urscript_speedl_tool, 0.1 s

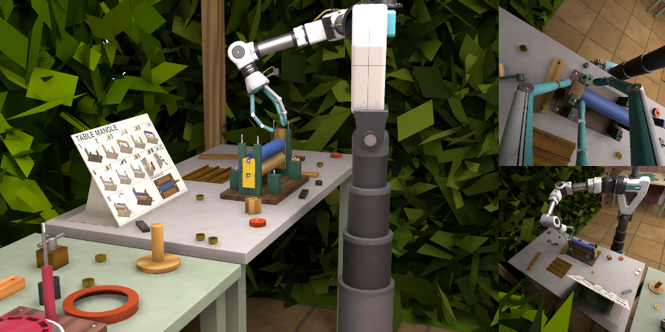R 103 431 2395, 48 85 -22, -40 -1 -92, 52, tips 0 -32 199, 28 16 199, -28 16 199. Base. Camera 634, 0 24 97, 100 1 0

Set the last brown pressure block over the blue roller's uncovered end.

speedl(in_tool([0.078, 0.047, -0.124, 0.04, -0.01, -0.07]), a=5)
rq_move(173)
set_thumb([0.000, 0.000, 0.000])
set_index([0.000, 0.000, 0.000])
set_middle([0.000, 0.000, 0.000])
set_base([0.000, 0.000, 0.00])
